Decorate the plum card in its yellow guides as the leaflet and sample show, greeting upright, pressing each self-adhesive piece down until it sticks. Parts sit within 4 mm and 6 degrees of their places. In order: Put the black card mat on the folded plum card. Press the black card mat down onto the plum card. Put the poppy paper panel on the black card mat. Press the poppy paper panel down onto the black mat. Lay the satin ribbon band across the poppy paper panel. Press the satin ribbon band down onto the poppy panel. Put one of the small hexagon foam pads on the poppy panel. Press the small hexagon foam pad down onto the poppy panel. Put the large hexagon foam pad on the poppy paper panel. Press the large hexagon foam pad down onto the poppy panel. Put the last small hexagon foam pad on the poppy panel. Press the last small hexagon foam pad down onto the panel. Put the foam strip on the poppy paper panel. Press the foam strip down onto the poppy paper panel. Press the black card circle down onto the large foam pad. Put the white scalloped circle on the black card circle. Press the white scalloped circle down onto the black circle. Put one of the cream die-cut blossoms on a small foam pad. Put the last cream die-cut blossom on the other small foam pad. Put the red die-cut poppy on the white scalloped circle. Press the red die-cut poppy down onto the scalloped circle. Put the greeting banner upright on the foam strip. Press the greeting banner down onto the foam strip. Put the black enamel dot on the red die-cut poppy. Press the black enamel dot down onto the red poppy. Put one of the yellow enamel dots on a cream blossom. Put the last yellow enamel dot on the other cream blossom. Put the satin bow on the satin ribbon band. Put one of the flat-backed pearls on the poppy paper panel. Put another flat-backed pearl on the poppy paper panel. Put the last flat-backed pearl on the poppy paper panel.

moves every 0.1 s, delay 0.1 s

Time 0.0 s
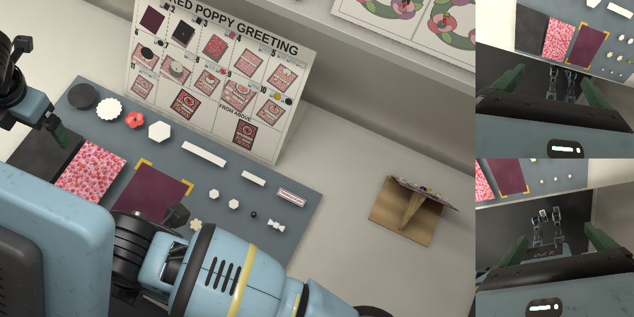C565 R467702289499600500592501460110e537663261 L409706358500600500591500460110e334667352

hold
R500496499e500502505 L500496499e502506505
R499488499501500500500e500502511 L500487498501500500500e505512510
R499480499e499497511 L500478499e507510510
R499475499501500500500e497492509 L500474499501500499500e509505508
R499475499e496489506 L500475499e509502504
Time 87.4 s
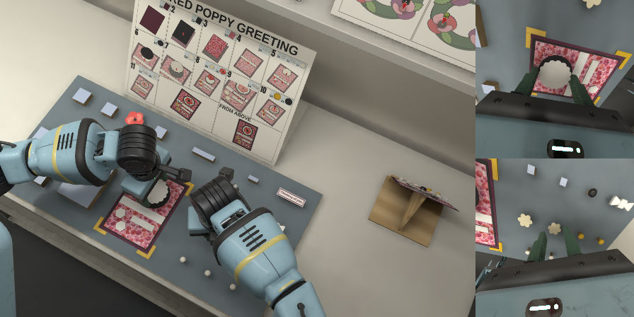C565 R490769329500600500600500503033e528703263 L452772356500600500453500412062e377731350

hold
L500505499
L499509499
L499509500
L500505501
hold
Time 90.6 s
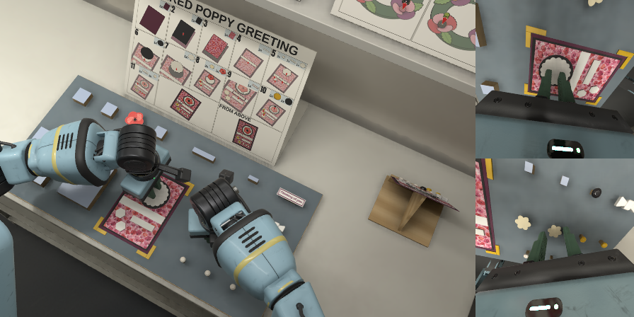C565 R490773329500600500600500503033e527705263 L451772357500600500453500412014e376732349

L487493543
R500501500500500500488 L486498543
L487500543
L487500543
L487500542
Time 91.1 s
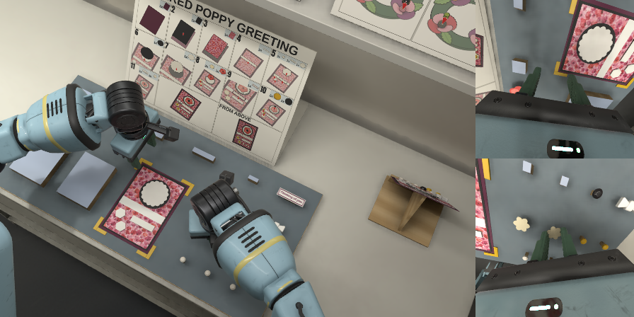C565 R490774329500600500600500503024e527704264 L444769380500600500453500412053e372726355

L486500543
L486500543
L488501539
L493501524
L498500508
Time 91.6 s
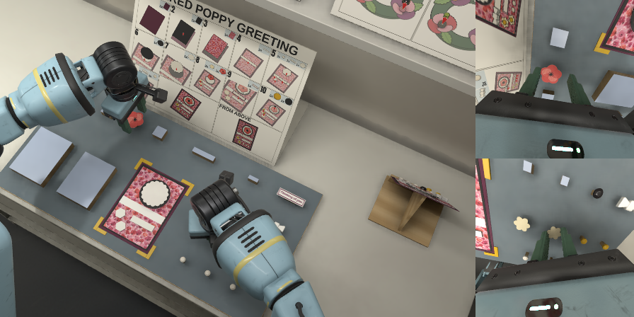C565 R490774329500600500600500503024e527704264 L437770401500600499453499412053e373718358

R500499500
R500497500
R500495500
R500493500
R500492500
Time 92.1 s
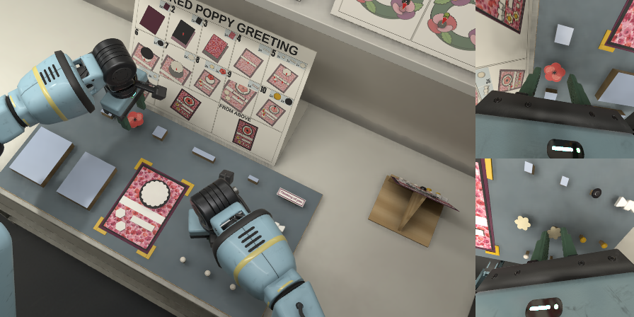C565 R490772329500600500600500503024e527704263 L437769402500600500453500412053e374717358

R497491500 L500500500
R479494503
R459497506
R450500507
R450500507e480502530
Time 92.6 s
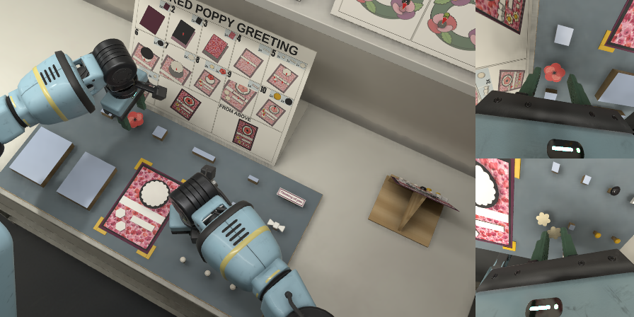C565 R479769330500600500600500503024e525704268 L437770402500600500453500412053e374717358

R449500506
R450500506
R449500507
R449501507
R450505507e467505527
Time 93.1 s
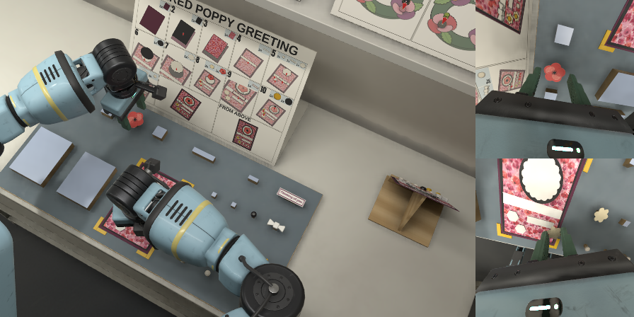C565 R452769334500600500600500503024e512706284 L437769402500600500453500412053e374717358

R453509506e467506524
R471507504
R490503501
hold
hold
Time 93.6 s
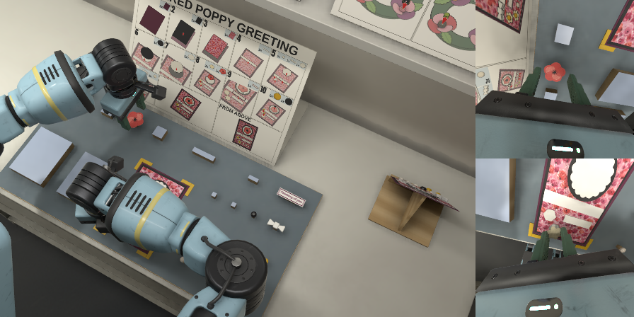C565 R436772336500600500600500503024e498709294 L437769402500600500453500412053e374717358

hold
hold
R500507500
R500513500
R500513499
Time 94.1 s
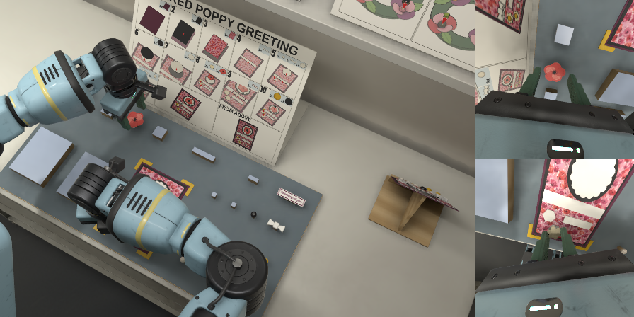C565 R436774336500600500600500503024e499709294 L437769402500600500453500412053e374717358

R500509500
hold
hold
hold
hold
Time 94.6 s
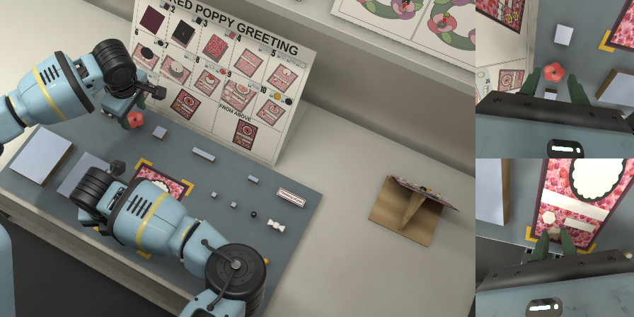C565 R436776336500600500600500503024e498711293 L437770402500600500453500412053e374717358

R500502500
R501501500500500500504
hold
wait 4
R500499500
R500491500
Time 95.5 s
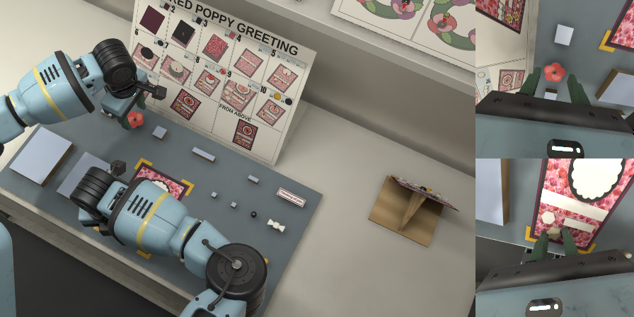C565 R436776336500600500600500503028e498711293 L437769402500600500453500412053e374717358

R503482501
R520482501
R538488501500500500505
R548494502e529490480
R548498502e527491479
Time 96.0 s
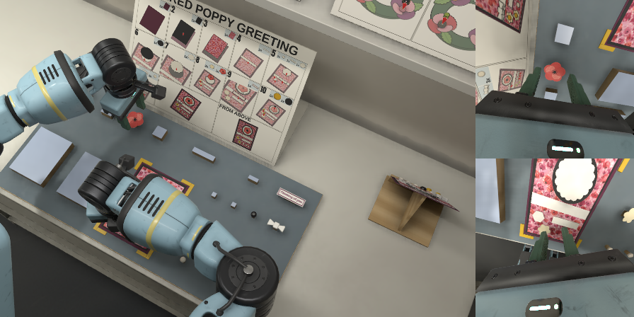C565 R444770336500600500600500503030e504707290 L437769402500600500453500412053e374717358

R547500501
R548499502
R548500502
R545501502
R528501501
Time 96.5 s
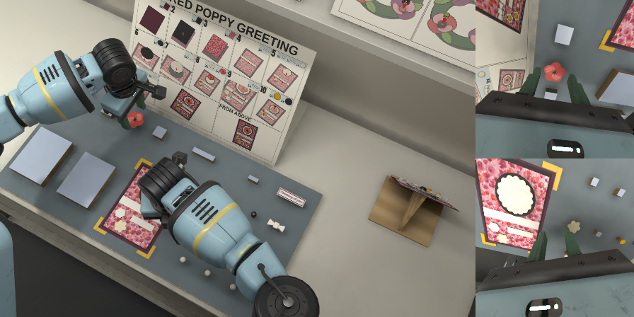C565 R470769337499600500600501503033e518704278 L437769402500600500453500412053e374718358

hold
R500500500
hold
R500502500 L500500500
R500508500
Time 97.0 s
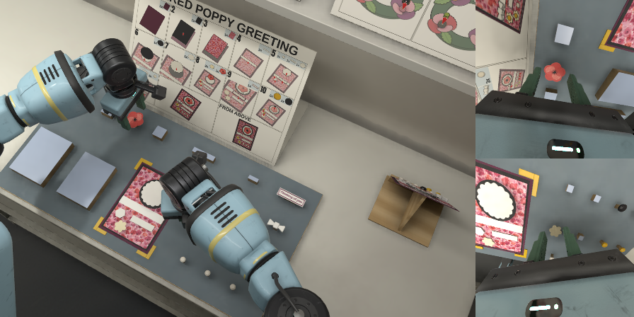C565 R477769337500600500600500503033e520704275 L437769402500600500453500412053e374718358

R500513500
R500512500
R500506500
R500502500
hold
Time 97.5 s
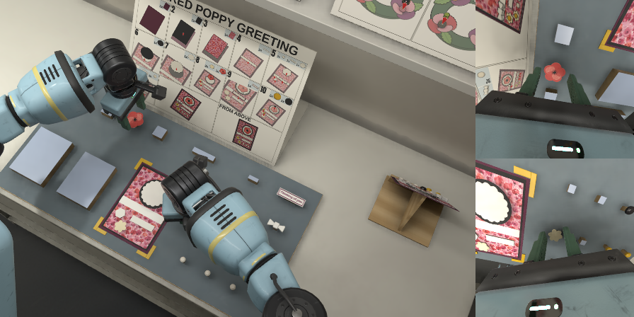C565 R477774337500600500600500503033e519707275 L437769402500600500453500412053e374718358

R500501500500500500488
R500500500
hold
hold
hold
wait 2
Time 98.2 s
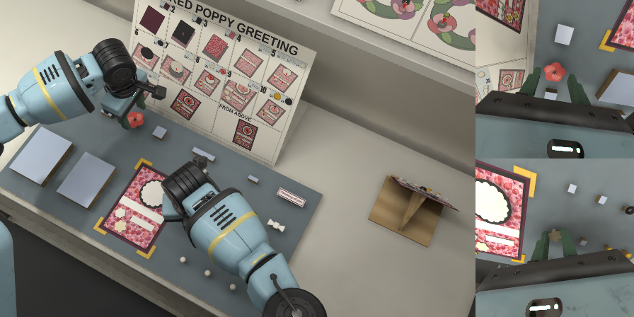C565 R477774337500600500600500503024e519707275 L437769402500600500453500412053e374718358

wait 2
R500499500
R500498500
R500495500
R500493500
R500492500e501492501
R497492500
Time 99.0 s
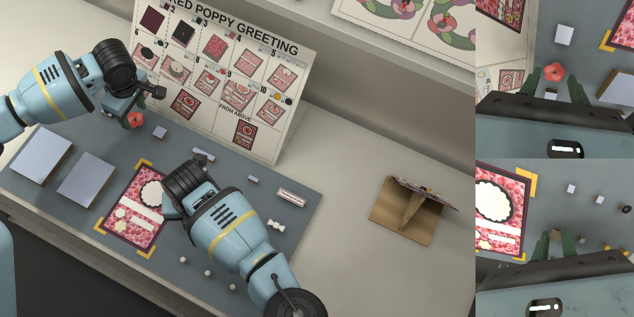C565 R477771337500600500600500503024e520706275 L437769402500600500453500412053e374718358

R480494503
R460497507
R450499509
R450500509
R451500509e470502527
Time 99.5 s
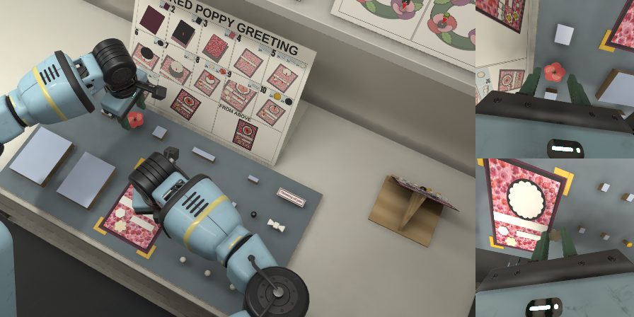C565 R460769340500600500600500503024e513705283 L437770402500600500453500412053e374718358

R452501509e468501526
R451505508e466504524
R454510507
R472507505
R490502502
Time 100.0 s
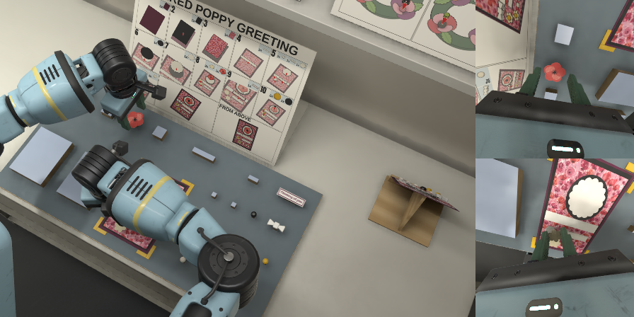C565 R435772344500600499600500503024e495708296 L437770402500600500453500412053e374717358

R500500500
hold
R500501500
R500507501
R501512501
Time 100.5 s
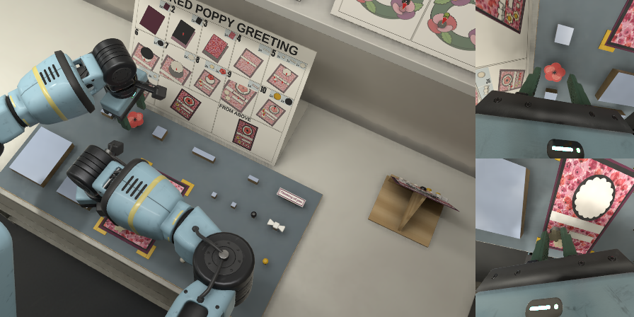C565 R435773345500600500600500503024e493708297 L437769402500600500453500412053e374717358

R501512500
R500509500
hold
hold
hold
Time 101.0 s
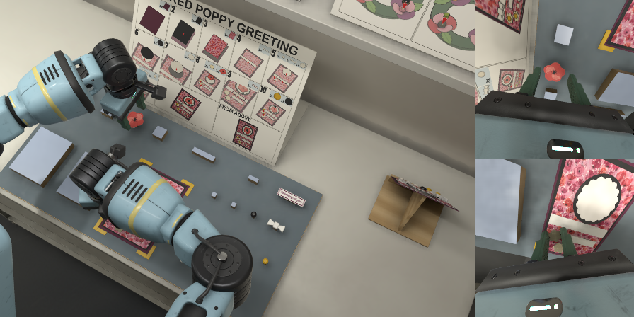C565 R435776345500600500600500503024e493711297 L437769402500600500453500412053e374717358

hold
R500502500 L500507500
R500501500500500500504 L500512500
L500511500
L500505501
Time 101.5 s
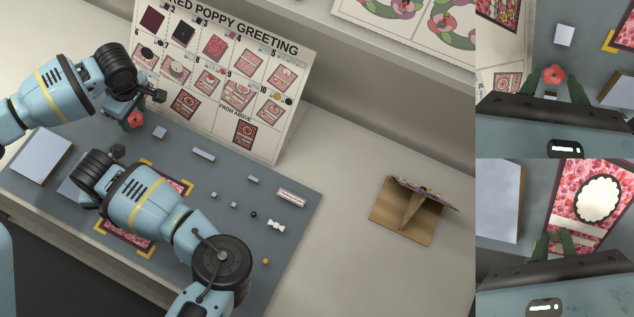C565 R435776345500600500600500503028e493711297 L437773402500600500453500412053e374719357

R500501500
L500501500
L500500500500500500490
hold
hold
hold
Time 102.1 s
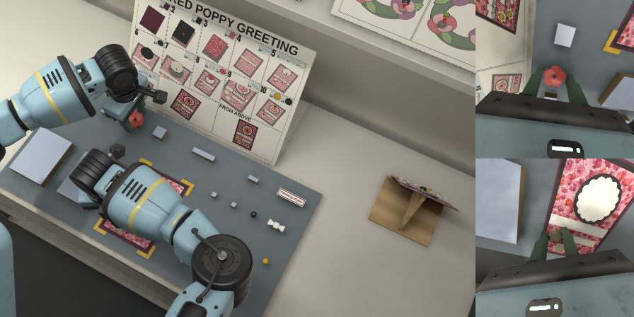C565 R435776345500600500600500503028e493711297 L437774402500600500453500412044e374719357

R500499500
R500491500
R503483500500499501500
R520482502500494500500
R539488503499488500500
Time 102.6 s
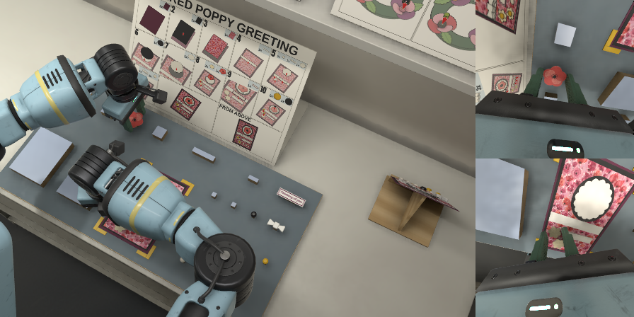C565 R436772345499600500600500504028e494709297 L437774402500600500453500412044e374719357

R549494503499485500500e528489484 L501501500
R550498503500484500500
R548500503500484500500 L500499500
R548500504500484500500 L500497500
R549500504500485500500 L500495500
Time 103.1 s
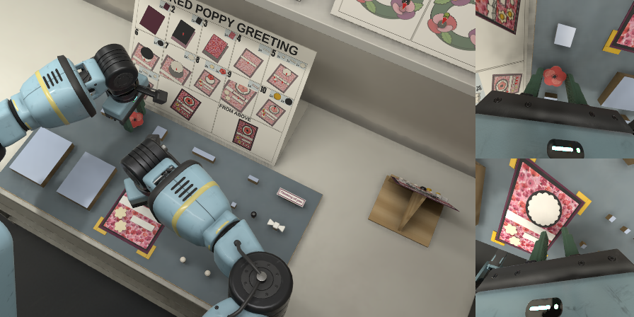C565 R462769347499600500595501532028e507704288 L437773402500600500453500412044e374719357

R549500504500485500500 L500493500
R549500504500484500500 L500493500
R549500504500484500500e513494487 L501493497
R549500503500485499500 L506495482
R549500503500485499500 L511497466e493509499
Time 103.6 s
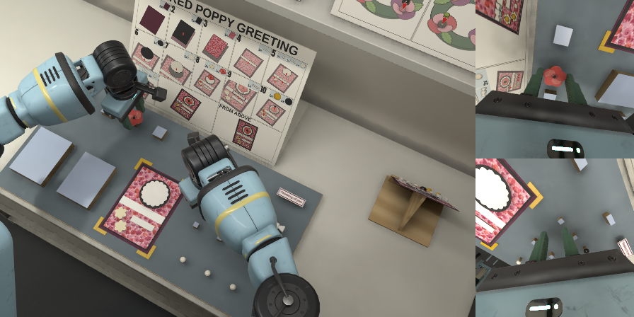C565 R488769349499600500582501558028e516703280 L437770400500600500453500412044e374718358

R549501504500484500500 L513500458
R549500504500484500500 L513500457
R549501504500484500500 L514501457
R549500504500484499500 L514500457
R549500504500485499500 L513500457
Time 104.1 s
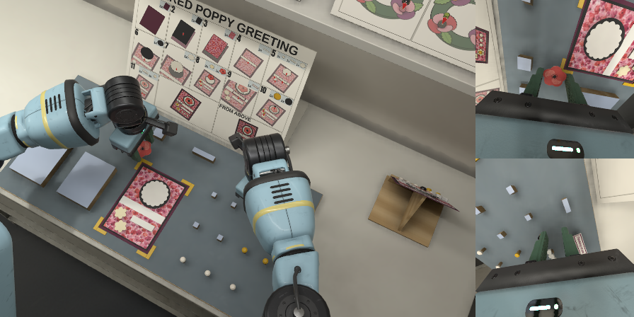C565 R514769351499600500562501579028e520702276 L445769378500600501453501412044e372724356

R545501503500486500500 L514501457
R528501502500491500500 L514506457
R509501501500496499500 L512509460
R500500501 L507507475
L502502492
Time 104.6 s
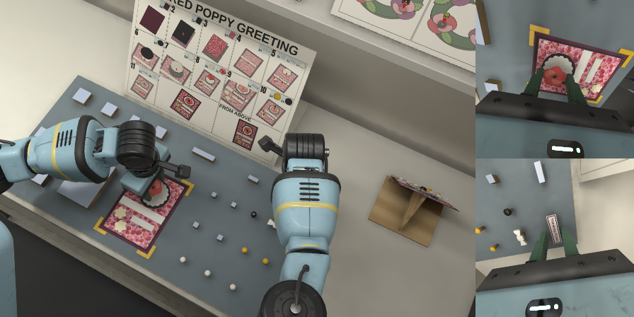C565 R530770352499600500547501588028e518703278 L452772356500600500453500412044e376731350

hold
hold
L500505500
L500509500
L500508500
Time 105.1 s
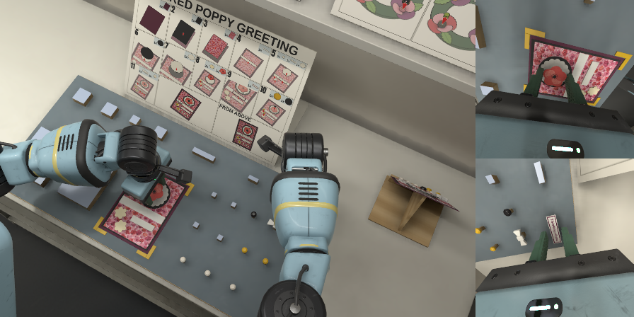C565 R530769352500600500547500588028e518702278 L452773356500600500453500412044e377732349

L501504500
L501502500
L500501500500500500505
hold
hold
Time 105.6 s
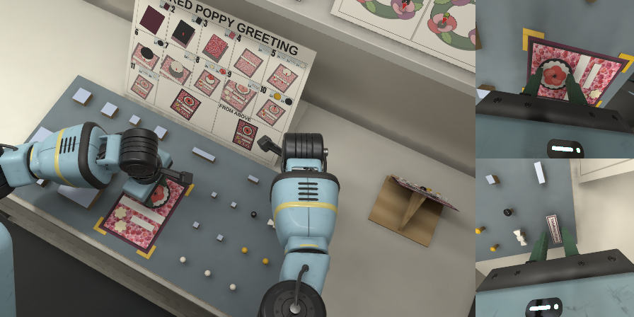C565 R530769352500600500547500588028e518702278 L452775356500600500453500412049e377733349

hold
L500499500
L500495500
L500492500
L499493501
hold
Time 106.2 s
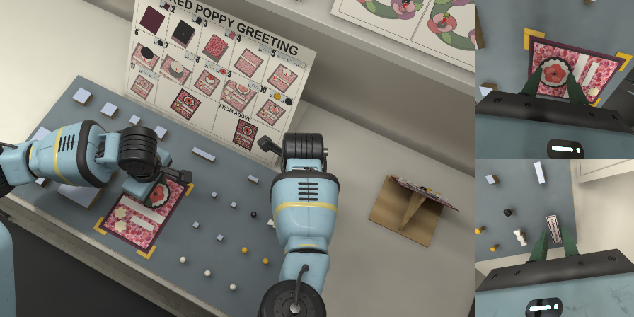C565 R530770352500600500547500588028e518702278 L452773356500600500453500412049e377732349

L499499501
L499500500500500500460
L500500500500500500460
L500501500500500500460
L500500500500500500473
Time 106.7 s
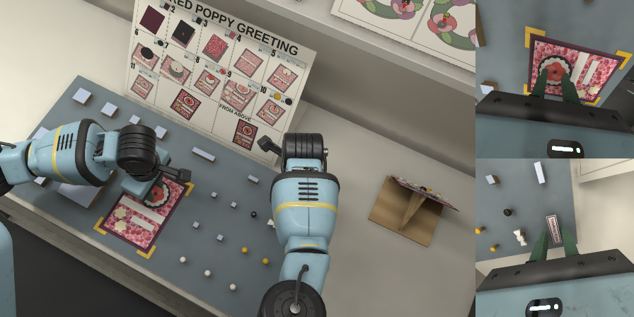C565 R530770352500600500547500588028e518702278 L452773356500600500453500412020e376732349

hold
hold
L500501500
L500504500
L500507500
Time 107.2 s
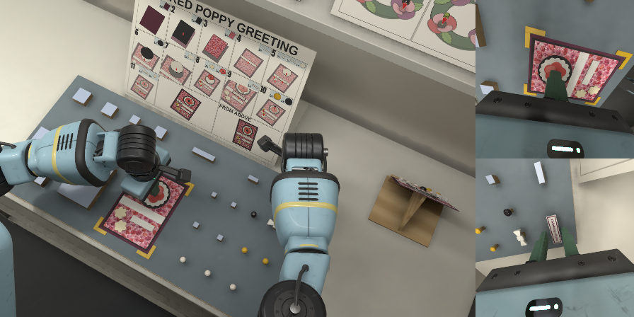C565 R530769352500600500547500588028e518702278 L451773356500600500453500412000e376732349

L500508500
L500507500
L500504500
L500504500
hold
hold
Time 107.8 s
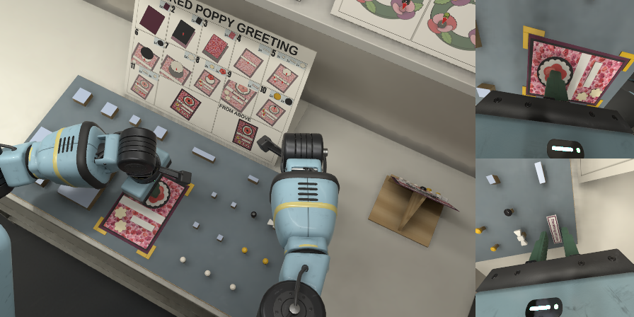C565 R529770352500600500547500588028e518702278 L451775356500600500453500412000e376733349

R501506500 L500495500
R501512500 L498486502
R500511500 L488482513e489490512
R500505500 L474483524500500500540e475484521
L467488529500500500540e469485521
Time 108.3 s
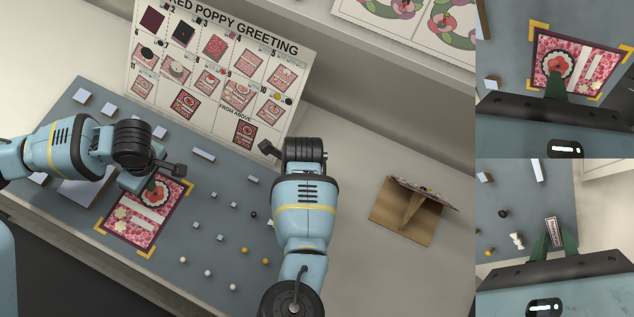C565 R530773352500600500548500588028e518704278 L448770360500600500453500412000e374731351

R499500501500500500487 L467491530499500500540
L468491529499500500540
L468490529500500500540
L468489530500500500540e470483514
L467489530500500501540e471481513
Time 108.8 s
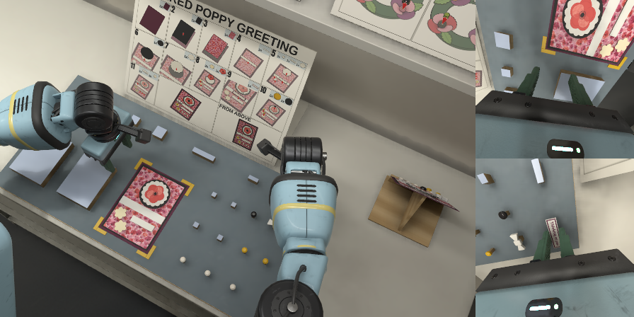C565 R530773352500600500548500588017e517704278 L430764375501600500453500412065e358725359

L468488530500500500538e473486509
L468489529500500500500
L468489529
L470490528
R500499500 L481493518
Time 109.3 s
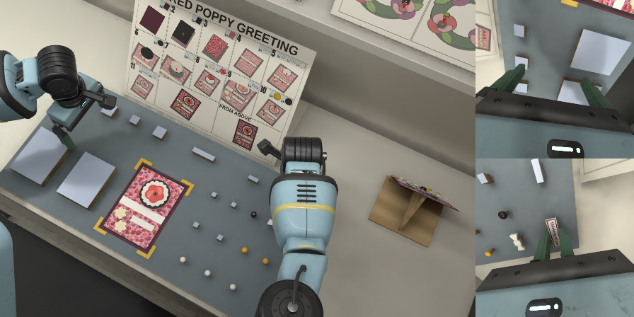C565 R530774352500600500548500588017e518705278 L412758391500600500453500412110e343718364

R500498500e501495500
R501495500 L500500500
R501493500
R500492500
R497493499
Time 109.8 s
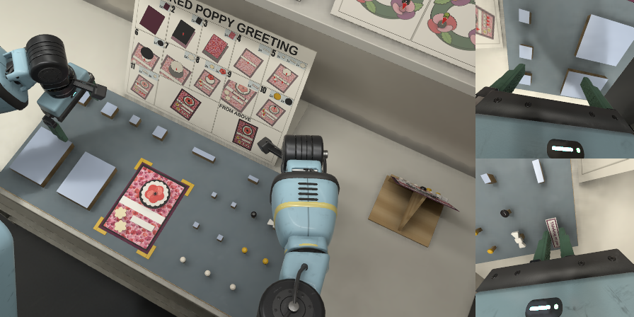C565 R530771352500600500547500588017e518703278 L409757394500600500453500412110e340717364

R480495496
R462498493
R453499492
R452500492
R452501492e500498500
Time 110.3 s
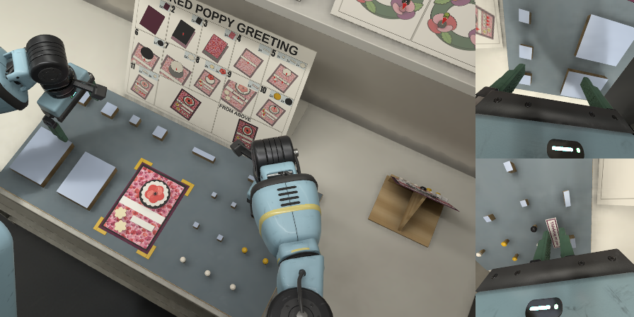C565 R514769349500600500548500588017e521702275 L409757394500600500453500412110e340717364

R452501492e498498503
R452500492e496499505
R452500492500500501500
R453500492
R452500492
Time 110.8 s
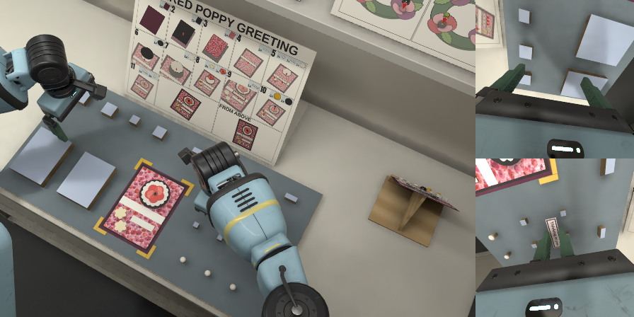C565 R488769345500600500548500588017e520701276 L409757394500600500453500412110e340716364

R452500492
R452500492 L500500500
R453500492e485500516
R453500492
R453505492
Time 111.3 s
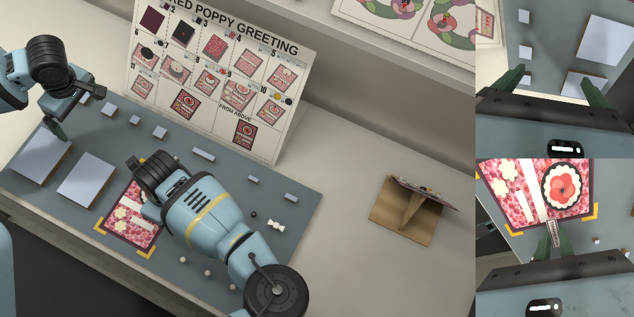C565 R462769341500600500548500588017e513703283 L409757394500600500453500412110e340716364

R455510492
R472507496
R490502499
hold
hold
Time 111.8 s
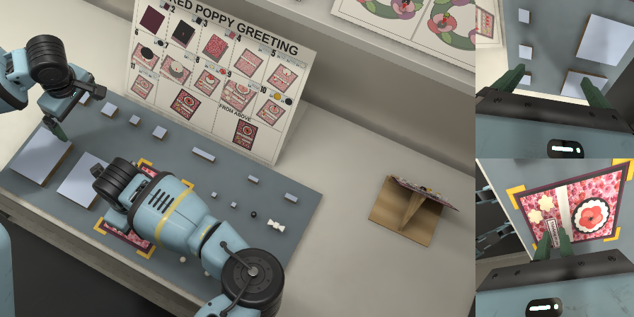C565 R447772338500600500548500588017e505706290 L409757394500600500453500412110e340716364

hold
hold
R501506500
R501512500
R501511500
R500506500
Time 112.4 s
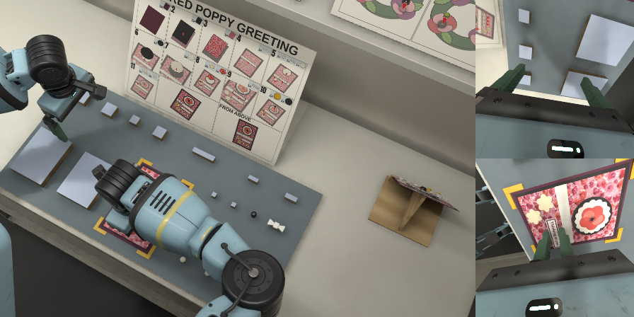C565 R448775338500600500548501588017e505707290 L409757394500600500453500412110e340716364

hold
R500501500500500500506
R500500500
hold
hold
